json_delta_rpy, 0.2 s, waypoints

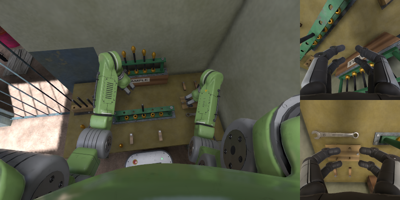R 406 -319 118, -1 0 -100, -3 100 0, 41, tips 19 -28 131, 18 29 131, -18 28 131, -18 -28 131. L 504 79 206, 10 -11 -99, 70 71 -1, 24, tips 18 20 147, 18 -20 147, -18 -20 146, -18 20 147. Base. Camera 94 -7 883, 43 -5 -90, -11 -99 0

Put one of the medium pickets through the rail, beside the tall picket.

{"right": {"position": {"x": 0.3, "y": -0.3, "z": -0.2}, "rotation": {"roll": 0.0, "pitch": 0.1, "yaw": 0.0}, "thumb": {"thumb_x": 0.0, "thumb_y": 0.1, "thumb_z": 0.0}, "index": {"index_x": 0.0, "index_y": 0.5, "index_z": -0.2}, "middle": {"middle_x": 0.0, "middle_y": 0.1, "middle_z": -0.1}, "ring": {"ring_x": 0.0, "ring_y": 0.4, "ring_z": 0.1}}, "left": {"position": {"x": 11.4, "y": 52.8, "z": 4.3}, "rotation": {"roll": 0.4, "pitch": -0.1, "yaw": 0.2}, "thumb": {"thumb_x": 0.0, "thumb_y": -0.6, "thumb_z": 0.0}, "index": {"index_x": 0.0, "index_y": 0.1, "index_z": 0.1}, "middle": {"middle_x": 0.0, "middle_y": -0.1, "middle_z": 0.0}, "ring": {"ring_x": 0.0, "ring_y": 0.1, "ring_z": 0.0}}}
